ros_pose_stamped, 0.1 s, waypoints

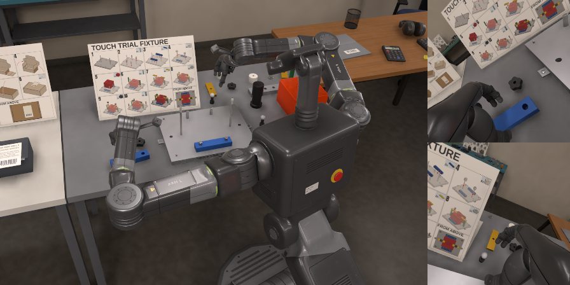R 588 -56 149, 11 23 -97, 92 -39 1, 61, tips 15 9 125, 24 85 126, 6 85 125, -10 40 66, -21 39 59. L 474 398 51, 0 0 -100, -99 11 0, 53, tips 14 -13 125, 24 -81 126, 6 -80 125, -10 -40 66, -21 -39 60. Base. Camera -594 756 1084, 62 -42 -67, -53 -85 4
right_pose: {position: {x: 0.5877, y: -0.0556, z: 0.1492}, orientation: {x: -0.827, y: -0.547, z: -0.109, w: 0.065}}
right_gripper: {position: 0.0610}
right_thumb: {thumb_x: 0.0150, thumb_y: 0.0088, thumb_z: 0.1247}
right_index: {index_x: 0.0240, index_y: 0.0848, index_z: 0.1256}
right_middle: {middle_x: 0.0064, middle_y: 0.0847, middle_z: 0.1252}
right_ring: {ring_x: -0.0101, ring_y: 0.0404, ring_z: 0.0658}
right_little: {little_x: -0.0213, little_y: 0.0387, little_z: 0.0591}
left_pose: {position: {x: 0.4742, y: 0.3980, z: 0.0514}, orientation: {x: 0.665, y: -0.746, z: -0.001, w: 0.003}}
left_gripper: {position: 0.0531}
left_thumb: {thumb_x: 0.0145, thumb_y: -0.0127, thumb_z: 0.1248}
left_index: {index_x: 0.0242, index_y: -0.0810, index_z: 0.1257}
left_middle: {middle_x: 0.0059, middle_y: -0.0805, middle_z: 0.1250}
left_ring: {ring_x: -0.0100, ring_y: -0.0402, ring_z: 0.0659}
left_little: {little_x: -0.0213, little_y: -0.0386, little_z: 0.0595}
base: {forward: 0.0000, left: 0.0000, turn_left: 0.000}

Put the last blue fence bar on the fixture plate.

right_pose: {position: {x: 0.6418, y: -0.0908, z: 0.1503}, orientation: {x: -0.833, y: -0.532, z: -0.133, w: 0.076}}
right_gripper: {position: 0.0618}
right_thumb: {thumb_x: 0.0151, thumb_y: 0.0090, thumb_z: 0.1238}
right_index: {index_x: 0.0237, index_y: 0.0855, index_z: 0.1252}
right_middle: {middle_x: 0.0064, middle_y: 0.0849, middle_z: 0.1252}
right_ring: {ring_x: -0.0102, ring_y: 0.0403, ring_z: 0.0651}
right_little: {little_x: -0.0209, little_y: 0.0387, little_z: 0.0592}
left_pose: {position: {x: 0.4749, y: 0.3987, z: 0.0518}, orientation: {x: 0.667, y: -0.745, z: 0.001, w: -0.001}}
left_thumb: {thumb_x: 0.0146, thumb_y: -0.0134, thumb_z: 0.1247}
left_index: {index_x: 0.0242, index_y: -0.0812, index_z: 0.1257}
left_middle: {middle_x: 0.0059, middle_y: -0.0805, middle_z: 0.1259}
left_ring: {ring_x: -0.0100, ring_y: -0.0401, ring_z: 0.0659}
left_little: {little_x: -0.0205, little_y: -0.0387, little_z: 0.0590}
base: {forward: 0.0001, left: -0.0001, turn_left: 0.000}
